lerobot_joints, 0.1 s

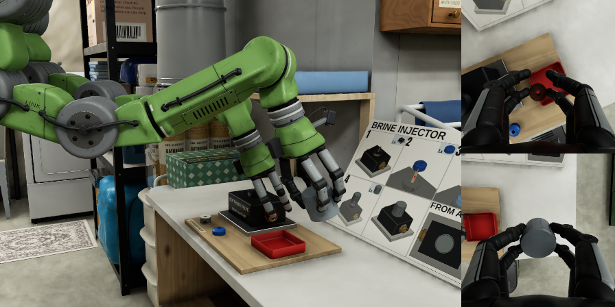R joints 20 -15 73 58 142 114 -151, 553 -373 174, 35 -13 -93, 2 -99 14, 35, tips 18 -26 146, 18 25 146, -18 25 146, -18 -25 146. L joints -39 17 46 33 148 86 -98, 584 -179 99, 39 -17 -91, -39 -92 0, 22, tips 18 19 147, 18 -19 147, -18 -21 147, -18 22 147. Torso joints 744. Base. Camera 108 -1000 403, 40 90 -19, 91 -40 -1
{"right_j1.pos": 20.5, "right_j2.pos": -15.2, "right_j3.pos": 73.2, "right_j4.pos": 57.6, "right_j5.pos": 142.4, "right_j6.pos": 114.4, "right_j7.pos": -151.0, "right_grip.pos": 28, "right_thumb_x.pos": 18.3, "right_thumb_y.pos": -25.6, "right_thumb_z.pos": 145.8, "right_index_x.pos": 18.4, "right_index_y.pos": 25.2, "right_index_z.pos": 145.8, "right_middle_x.pos": -18.4, "right_middle_y.pos": 25.3, "right_middle_z.pos": 145.7, "right_ring_x.pos": -18.4, "right_ring_y.pos": -25.3, "right_ring_z.pos": 145.7, "left_j1.pos": -39.5, "left_j2.pos": 17.4, "left_j3.pos": 46.4, "left_j4.pos": 32.9, "left_j5.pos": 147.7, "left_j6.pos": 86.4, "left_j7.pos": -98.2, "left_grip.pos": 18, "left_thumb_x.pos": 18.4, "left_thumb_y.pos": 19.3, "left_thumb_z.pos": 146.7, "left_index_x.pos": 18.4, "left_index_y.pos": -19.1, "left_index_z.pos": 146.6, "left_middle_x.pos": -18.4, "left_middle_y.pos": -21.0, "left_middle_z.pos": 147.0, "left_ring_x.pos": -18.4, "left_ring_y.pos": 21.6, "left_ring_z.pos": 147.3, "t1.pos": 744.3, "forward.pos": 0.0, "left.pos": 0.0, "turn_left.pos": 0.0}

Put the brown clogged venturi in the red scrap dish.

{"right_j1.pos": 20.4, "right_j2.pos": -15.3, "right_j3.pos": 73.2, "right_j4.pos": 57.6, "right_j5.pos": 142.4, "right_j6.pos": 114.5, "right_j7.pos": -151.0, "right_grip.pos": 16, "right_thumb_x.pos": 17.7, "right_thumb_y.pos": -9.2, "right_thumb_z.pos": 140.6, "right_index_x.pos": 22.4, "right_index_y.pos": 0.2, "right_index_z.pos": 135.8, "right_middle_x.pos": -14.4, "right_middle_y.pos": 1.2, "right_middle_z.pos": 136.7, "right_ring_x.pos": -14.4, "right_ring_y.pos": -0.3, "right_ring_z.pos": 135.7, "left_j1.pos": -41.6, "left_j2.pos": 20.9, "left_j3.pos": 41.1, "left_j4.pos": 31.1, "left_j5.pos": 148.7, "left_j6.pos": 81.3, "left_j7.pos": -94.6, "left_grip.pos": 18, "left_thumb_x.pos": 18.4, "left_thumb_y.pos": 19.5, "left_thumb_z.pos": 146.8, "left_index_x.pos": 18.4, "left_index_y.pos": -19.4, "left_index_z.pos": 146.2, "left_middle_x.pos": -18.4, "left_middle_y.pos": -13.0, "left_middle_z.pos": 145.0, "left_ring_x.pos": -18.4, "left_ring_y.pos": 13.6, "left_ring_z.pos": 145.3, "t1.pos": 744.4, "forward.pos": -0.1, "left.pos": 0.1, "turn_left.pos": 0.0}
